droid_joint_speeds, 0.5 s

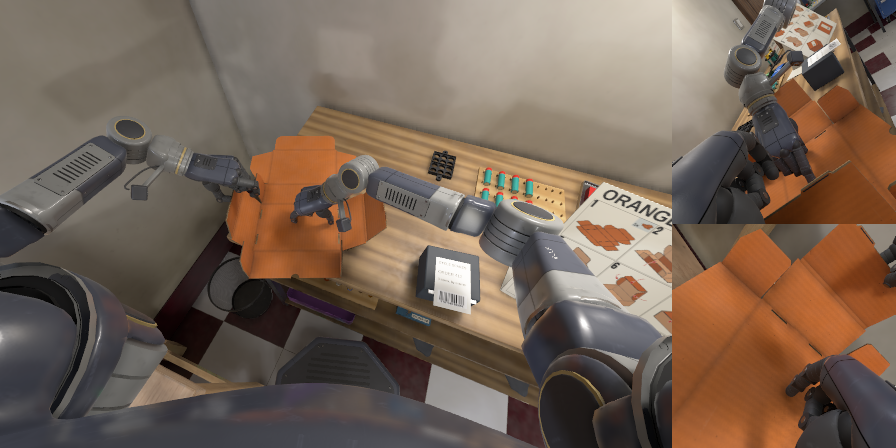R joints 9 60 -87 68 82 -48 -45, 466 112 16, 11 2 -99, -7 100 1, 60, tips 14 -6 124, 14 94 125, 6 44 73, -10 41 64, -21 40 58. L joints 72 76 -97 78 132 -73 -90, 444 265 127, 3 -28 -96, -10 95 -29, 30, tips 15 -16 107, 16 -78 107, 6 -43 74, -10 -40 66, -21 -39 60. Torso joints 606. Base. Head 6 59. Camera 96 8 632, 51 5 -86, 10 -99 0

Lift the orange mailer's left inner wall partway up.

[0.00, 0.00, 0.00, 0.00, 0.00, 0.00, 0.00, 0.42, 0.000, 0.000, 0.000, 0.000, 0.000, 0.000, 0.000, 0.000, 0.000, 0.000, 0.000, 0.000, 0.000, 0.000, 0.000, -0.09, -0.04, -0.04, 0.11, 0.01, 0.18, 0.10, 0.70, 0.000, 0.000, 0.000, 0.000, 0.000, 0.000, 0.000, 0.000, 0.000, 0.000, 0.000, 0.000, 0.000, 0.000, 0.000, -0.001, 0.000, 0.000, 0.000, 0.00, 0.00]
